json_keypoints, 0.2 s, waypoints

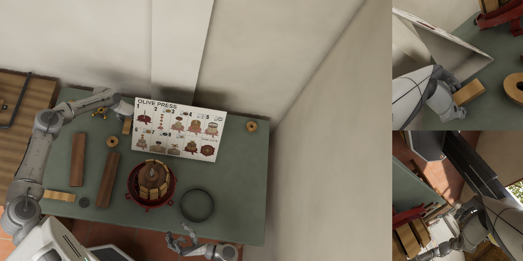R 406 -185 192, 30 95 9, -87 31 -38, 48, tips 13 19 134, 26 83 136, 7 83 136, -11 43 71. L 738 340 18, 0 0 -100, -46 89 0, 47, tips 13 -19 134, 25 -83 135, 7 -83 135, -11 -43 71. Base. Camera 110 -270 1769, 41 16 -90, 56 -82 11
{"right": {"points": [370.6, -298.8, 180.9, 435.7, -195.2, 204.8, 376.5, -174.2, 178.7], "thumb": [13.4, 18.7, 133.7], "index": [25.6, 82.7, 135.5], "middle": [7.2, 83.1, 135.6], "ring": [-10.6, 43.3, 71.1]}, "left": {"points": [737.7, 340.7, 137.6, 722.5, 370.3, 17.5, 753.2, 310.3, 17.7], "thumb": [13.4, -19.1, 134.2], "index": [25.4, -82.6, 135.3], "middle": [6.9, -82.9, 135.4], "ring": [-10.6, -43.4, 71.2]}, "base": [0.0, 0.0, 0.000]}

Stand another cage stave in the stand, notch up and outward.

{"right": {"points": [371.5, -284.5, 195.5, 437.6, -180.4, 209.4, 381.5, -161.0, 188.4], "thumb": [13.4, 23.7, 133.3], "index": [25.6, 79.6, 135.0], "middle": [7.2, 80.0, 135.1], "ring": [-10.6, 43.0, 71.1]}, "left": {"points": [737.8, 340.4, 137.5, 725.4, 364.3, 17.4, 750.4, 315.4, 17.6], "thumb": [14.9, -27.7, 134.2], "index": [25.4, -76.1, 135.3], "middle": [6.9, -75.3, 135.4], "ring": [-10.6, -43.7, 70.4]}}
